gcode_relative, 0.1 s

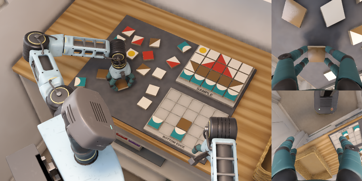R 372 -174 335, 0 0 -100, 0 100 0, 112, tips 19 -66 131, 19 66 131, -19 66 131, -19 -66 131. L 360 413 48, 0 0 -100, 99 -15 0, 41, tips 18 28 131, 19 -29 131, -19 -30 131, -19 28 131. Base. Camera -41 -523 1509, 25 50 -83, 87 -50 -4

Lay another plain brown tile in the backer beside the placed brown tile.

T2 G91 G1 X9.5 Y-21.0 Z6.2 A0.0 B0.0 C2.4 S26.8
